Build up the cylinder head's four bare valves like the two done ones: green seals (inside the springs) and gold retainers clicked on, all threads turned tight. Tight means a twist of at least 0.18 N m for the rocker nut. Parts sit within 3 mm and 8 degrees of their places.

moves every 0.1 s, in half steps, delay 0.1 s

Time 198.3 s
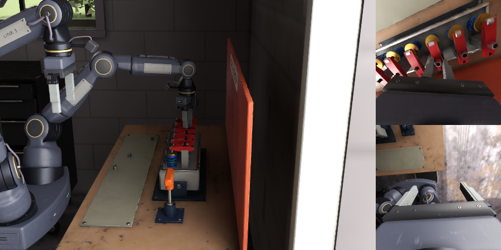C518 R420574529500600500496500400110e349547542 L500636670500600500538500592022e422571660

L498498500500440500500
L498498500500470500500
hold
hold
hold
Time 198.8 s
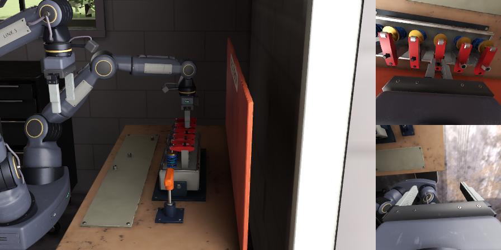C518 R420574529500600500496500400110e349547542 L500636670500600500501500600014e423571657

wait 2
L496500500500540500500
L496500500500580500500
L496500500500600500500
L498500500500608500500
L498500500500612500500
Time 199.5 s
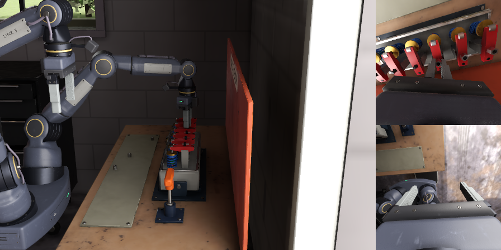C518 R420574529500600500496500400110e349547542 L500636670500600500546500589014e422571660

L498500500500614500500
L498500500500614500500
L496500500500612500500
L496500500500612500500
L496500500500612500500
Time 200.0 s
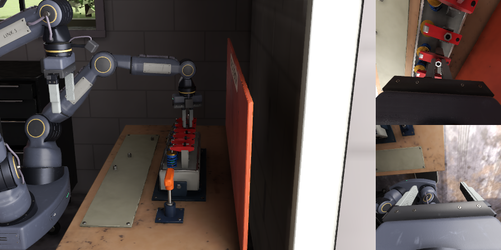C518 R420574529500600500496500400110e349547542 L500636670500600500600500506014e422571664

L498500500500614500500
L498500500500612500500
L498500500500610500500
L496500500500610500500
L496500500500612500500
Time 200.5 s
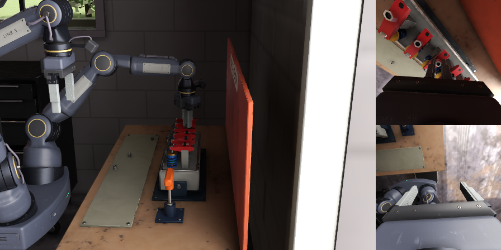C518 R420574529500600500496500400110e349547542 L500636670500600500556500417014e421572669

L496500500500614500500
L496500500500614500500
L498500500500612500500
L498500500500612500500
L498500500500614500500
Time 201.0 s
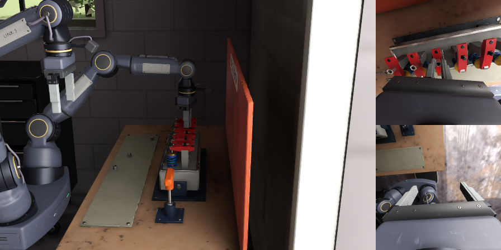C518 R420574529500600500496500400110e349547542 L500636670500600500459500409014e421573673

L498500500500614500500
L496500500500610500500
L496500500500612500500e502512520
L496500500500612500500
L498500500500612500500
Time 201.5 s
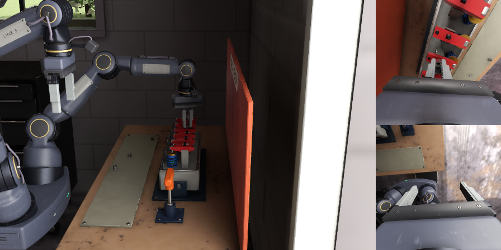C518 R420574529500600500496500400110e349547542 L500636670500600500401500489014e422575677

L498500500500612500500
L498500500500614500500
L498500500500612500500
L498500500500612500500
L496500500500608500510
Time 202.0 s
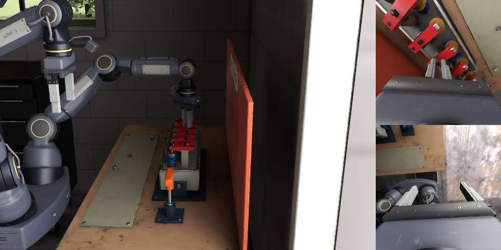C518 R420574529500600500496500400110e349547542 L500636670500600500439500579014e422578681

L496500500500584500508
L498500500500558500500
L498498500500530498500
hold
hold
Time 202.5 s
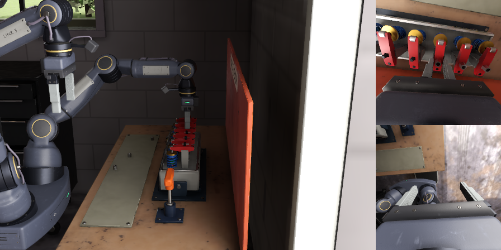C518 R420574529500600500496500400110e349547542 L500636671500600500501500600023e422579683

L498498498500500500500
hold
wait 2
L498498500500460500500
L498498500500422500500
L498498500500398500500
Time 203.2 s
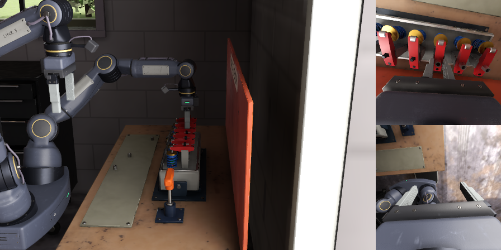C518 R420574529500600500496500400110e349547542 L500636671500600500492500600022e422579682

L498498498500392500500
L498498498500390500500
L498498498500386500500
L496498500500386500500
L496498500500386500500e499496492
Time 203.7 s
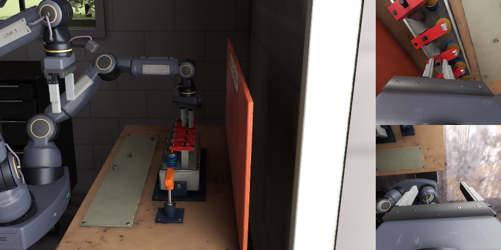C518 R420574529500600500496500400110e349547542 L500636670500600500413500549022e422577679

L498498500500388500500
L498500500500386500500
L498498500500388500500
L498498498500388500500
L498498498500388500500
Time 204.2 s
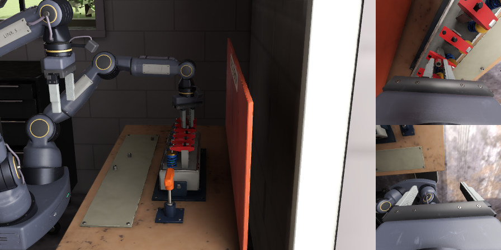C518 R420574529500600500496500400110e349547541 L500636671500600500414500450022e421575676

L498498498500386500500
L496498500500388500500
L498498500500388500500
L498498500500386500500
L498498498500388500500
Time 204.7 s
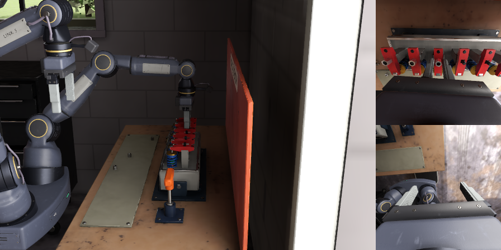C518 R420574529500600500496500400110e349547541 L500636671500600500499500400022e421573672

L496500500500386500500
L496498500500390500500
L498498500500388500500
L498498498500388500500
L498500500500386500500
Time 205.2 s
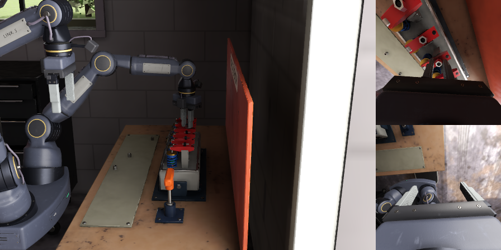C518 R420574529500600500496500400110e349547541 L500636670500600500585500447022e421572667

L498498500500388500500
L498498500500388500500
L498498498500388500500
L498500500500388500500
L498498500500390500500e503500488
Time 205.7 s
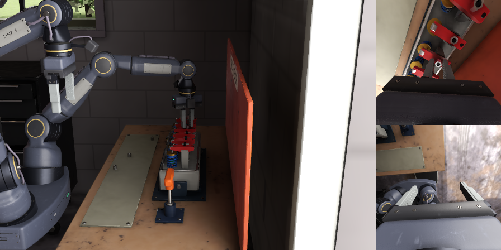C518 R420574529500600500496500400110e349547541 L500636670500600500589500546022e422571662

L498498500502390500500
L498498500502396500478
L498498500500414498500
L496498500500442498500
L496498498500470500500
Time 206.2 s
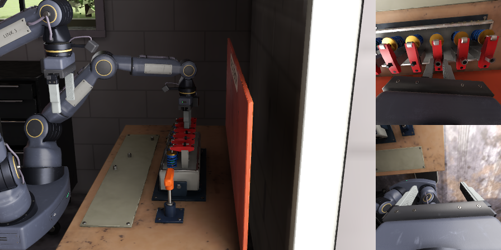C518 R420574529500600500496500400110e349546542 L500636671500600500515500599022e423571658

hold
hold
L496500500500500500500
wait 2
L498500500500540500500
L498500500500578500500
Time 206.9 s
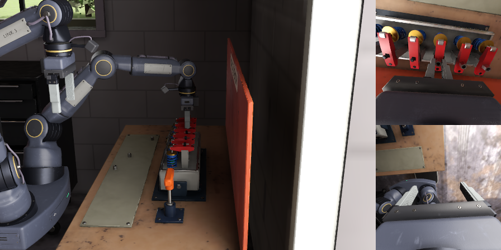C518 R420574529500600500496500400110e349546542 L500636670500600500501500600015e422571657

L496500500500600500500
L496500500500606500500
L496500500500608500500
L496500500500606500500
L498500500500610500500
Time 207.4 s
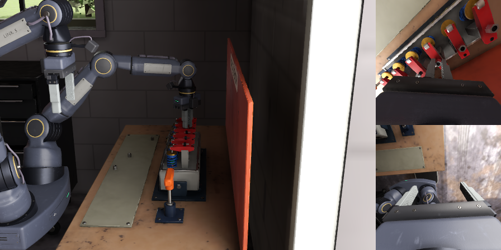C518 R420574529500600500496500400110e349546542 L500636670500600500576500565015e422571661

L498500500500610500500
L498500500500608500500
L498500500500608500500
L498500500500608500500
L496500500500610500500
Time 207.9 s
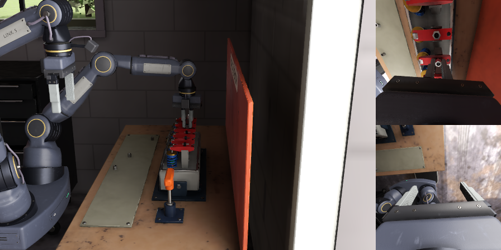C518 R420574529500600500496500400110e349546542 L500636670500600500596500471015e422571666

L496500500500608500500
L498500500500610500500
L498500500500608500500
L498500500500610500500
L498500500500610500500
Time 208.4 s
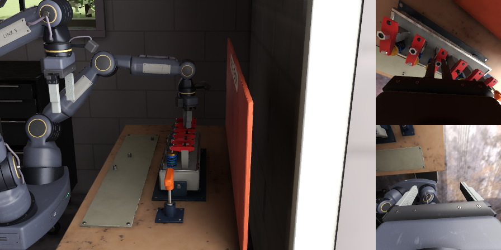C518 R420574529500600500496500400110e349546542 L500636670500600500528500404015e422572670

L498498500500486500500
hold
hold
hold
hold
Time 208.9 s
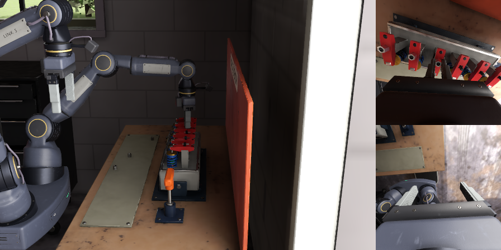C518 R420574529500600500496500400110e349547542 L500636670500600500514500401014e422573670

L498498500500510498500
L498498500500518498500
L498498500500518500500
L498498500500510500500
hold
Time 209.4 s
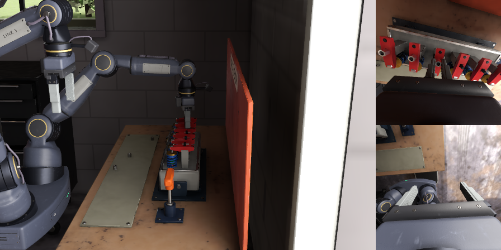C518 R420574529500600500496500400110e349546542 L500636670500600500508500400014e421572671

hold
L498498500500504500510
L498498500500504500509
hold
hold
L498492500
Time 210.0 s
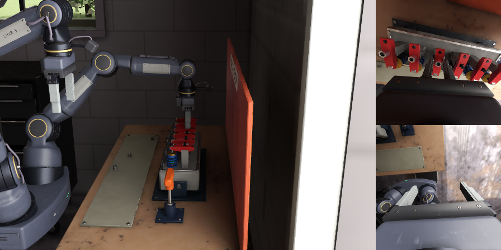C518 R420574529500600500496500400110e349546542 L500636670500600500506500400023e421573671

L498480498
L494464503
L489448513
L478452539500492498503
L463474570500480500500
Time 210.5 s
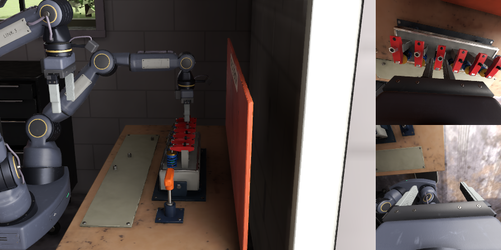C518 R420574529500600500496500400110e349546542 L499628672500600500506500400023e420572671

L450496594500468500500
L449510600500460500500
L447520600500454500500
L450526596500454500500
L450530596500456500500
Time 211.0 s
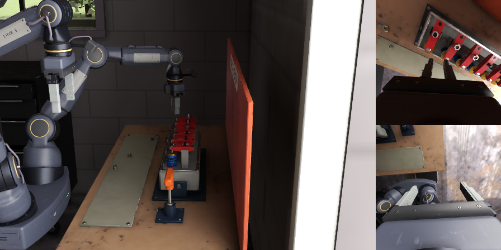C518 R420574529500600500496500400110e349546542 L486629697500600500539500408026e411566679

L450534596500456500500
L452538592500456500500
L450542592500454500500
L452546592500454500500
L453550590500456500500
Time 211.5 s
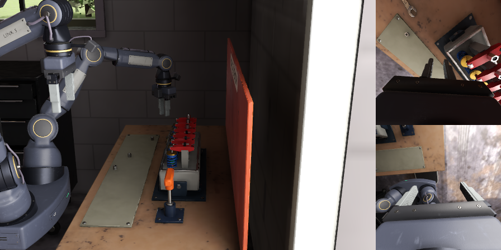C518 R420574529500600500496500400110e349546541 L474640722500600500573500431026e405566687

L453554588500456500500
L455558585502454500500
L458566579502456500500
L462574573500456500500
L468574560500454500500
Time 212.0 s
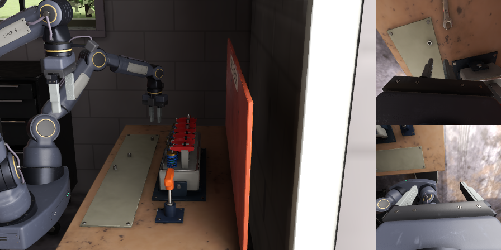C518 R420574529500600500496500400110e349546541 L462656745500600500594500466026e406572695

L480560536502456500500
L488546517502458500500
L493534507500460498500
L496520502500468498500
L498508500500478500500
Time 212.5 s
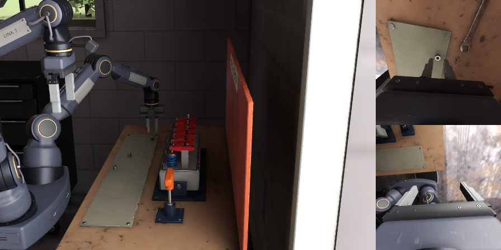C518 R420574529500600500496500400110e349546541 L459671752501600500600499505026e409579700

L498502498502488500500
hold
L498498498500500500500
hold
hold
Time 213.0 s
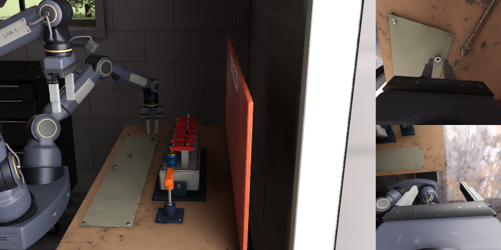C518 R420574529500600500496500400110e349546541 L458672753500600500599500513026e410580700

L500510496
L498522496
L498528496
L498526498500498500500
L498520498
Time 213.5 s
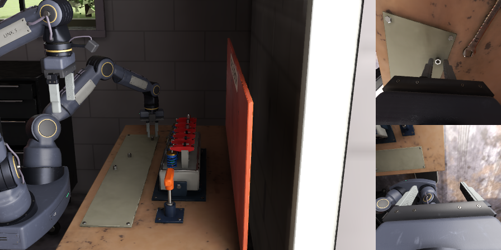C518 R420574530500600500496500400110e349546541 L458676752500600500599500513026e411582701

L498512498
hold
hold
L498498498500500500474
hold
hold
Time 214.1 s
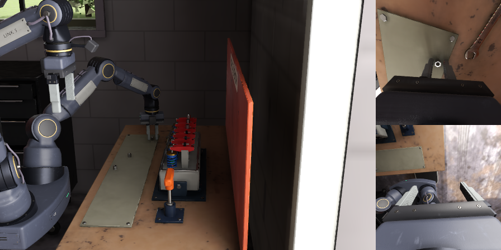C518 R420574529500600500496500400110e349546541 L458679752500600500599500513026e412583701

hold
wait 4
L498498496
hold
hold
hold
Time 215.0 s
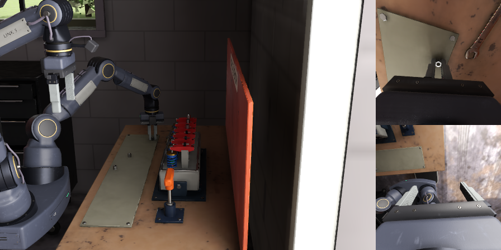C518 R420574529500600500496500400110e349546541 L458679752500600500599500513014e412583701

L498484498
L498468498
L500448496
L501434490
L509420471500490500500
L517414452500480500500
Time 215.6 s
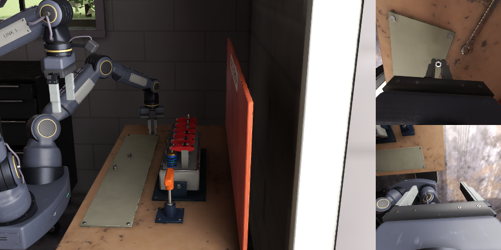C518 R420574530500600500496500400110e349546541 L459670751500600500599500513014e410579699

L523418435500474500500
L526430427500474500500
L530438420500474500500
L533446414500474500500
L533452412500474500500
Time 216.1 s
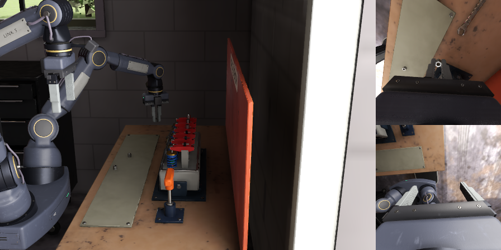C518 R420574529500600500496500400110e349546541 L466650735500600500594500535014e407568688

L534456410500474500500
L536456408500474500500
L534460408500474500500
L534464408500474500500
L536468408498474500500
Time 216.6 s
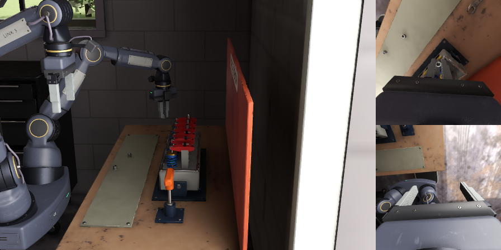C518 R420574529500600500496500400110e349546541 L475638711500600501583499556014e406562677

L536470406498474500500e513500468
L538472403500474500500e514500466
L536476404500474500500
L536478406500474500500
L536482404500474500500
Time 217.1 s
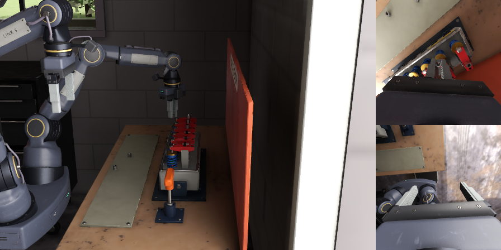C518 R420574529500600500496500400110e349546542 L486631686500600500567500574014e410562667

L538484403500474498500
L534490410500474498500
L531494416498474500500
L525502431498474500500
L519508450500474500500
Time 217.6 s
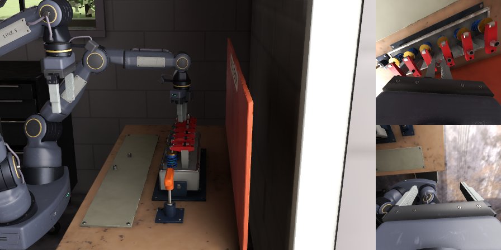C518 R420574529500600500496500400110e349546542 L496628661500600500547500588014e417566655

L511510473500476500500
L504510485500476498500
L500508496500480498500
L498504498500486500500
hold
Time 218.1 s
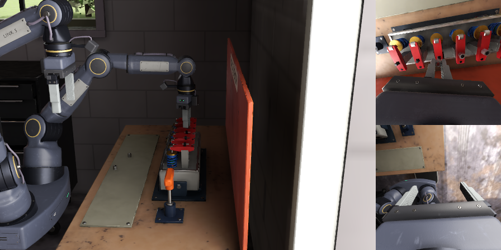C518 R420574529500600500496500400110e349546542 L499630654500600500527500596014e420568650

L498498502500498500500
L496498502
hold
hold
L498502500
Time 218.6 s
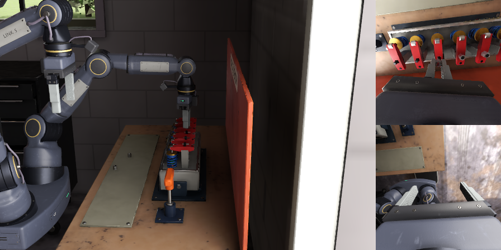C518 R420574529500600500496500400110e349546542 L499630654500600500524500597014e421568650

L498506500
L498508500
L498508500
L498506500
L498506500500502500500
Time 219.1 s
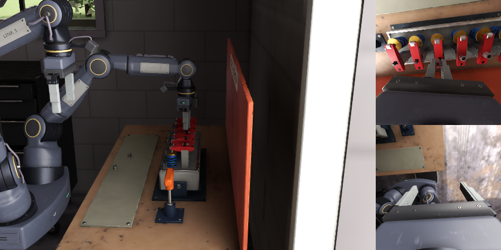C518 R420574529500600500496500400110e349546542 L499632654500600500524500597014e421568650

L498504502500514500500
L498504502500534500500
L496504500500560500500
L496504498500580500500
L498506498500594500500
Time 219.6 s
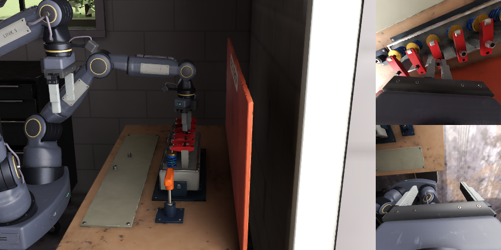C518 R420574529500600500496500400110e349546542 L499634654500600501554500584014e421569651

L498506498498588500500
L498504498498556500500
hold
L498496496500504500500
hold
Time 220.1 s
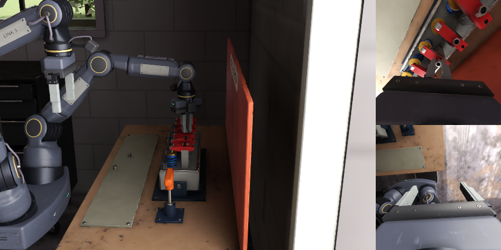C518 R420574529500600500496500400110e349546542 L499635654500600500588500548014e421569655

hold
L498498496500538500500
L498498496500576500500
L498498496500596500500
L498500496500604500500
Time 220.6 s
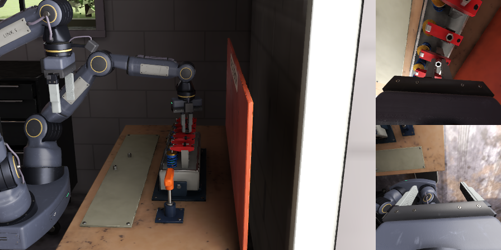C518 R420574529500600500496500400110e349546542 L499635654500600500599500514014e421569656

L498500496500606500500
L498500496500606500500
L498500496500606500500
L498500496500606500500
L498500496500604500500
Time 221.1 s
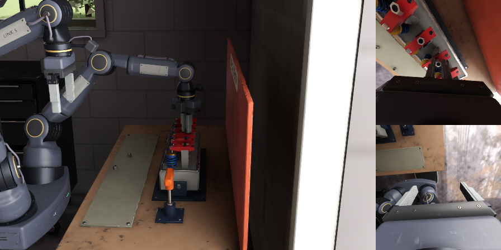C518 R420574529500600500496500400110e349546542 L499635654500600500568500426014e421569661

L498500496500606500500
L498500496500606500500
L498500496500604500500
L498500496500604500500
L498500496500606500500
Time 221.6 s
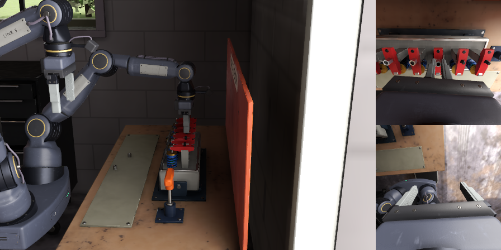C518 R420574529500600500496500400110e349546542 L499635654500600500478500402014e421571665

L498500496500606500500
L498500496500604500500
L498500496500604500500
L498500496500606500500
L498500498500606500500
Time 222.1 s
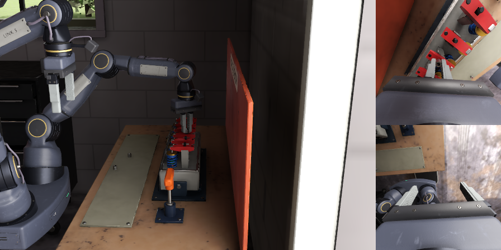C518 R420574529500600500496500400110e349546542 L499636654500600500408500462014e422572669

L498500498500606500500
L498500498500606500500
L498500496500606500500
L498500496500606500500
L498500496500604500500e506516517
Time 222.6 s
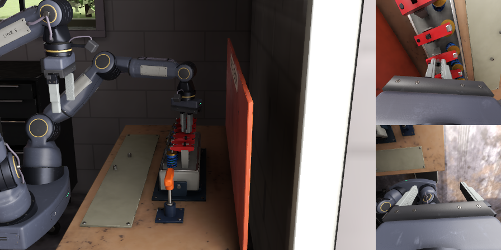C518 R420574529500600500496500400110e349546542 L499636654500600500416500555014e423575673

L498500496500604500500
L498500496500604500500
L498500496500600498500
L498500496500590500510
L498500496500560500508
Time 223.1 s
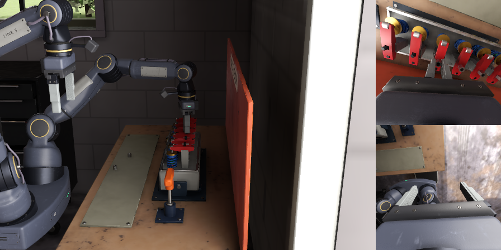C518 R420574529500600500496500400110e349546542 L499636654500600500493500600014e424577677

L498500496500528498500
hold
hold
L498498502500500500500
hold
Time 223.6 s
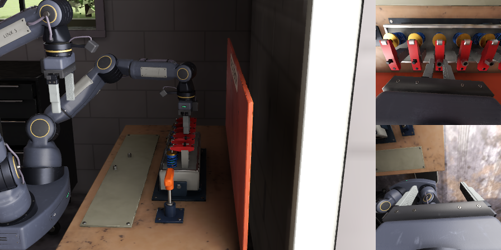C518 R420574529500600500496500400110e349546542 L499636653500600500513500599022e424578677

hold
hold
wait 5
L496500500500462500500
L496500500500422500500
L498498500500400500500
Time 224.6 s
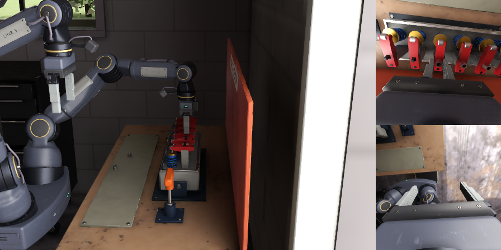C518 R420574529500600500496500400110e349546542 L499636654500600500494500600022e424578677

L498496500500396500500
L498496500500392500500
L498498500500390500500
L498498500500390500500
L498498500500390500500
